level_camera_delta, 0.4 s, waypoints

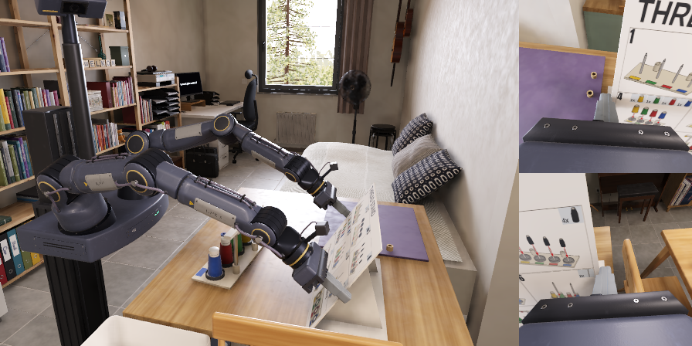R 183 498 673, 74 64 -19, -25 0 -97, 0. L 288 500 1098, 75 64 -17, -23 1 -97, 0. Base. Camera 1465, 0 31 95, 100 0 0

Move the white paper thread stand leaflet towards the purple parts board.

R469476500501499500501 L472475514499501500500 B500500500
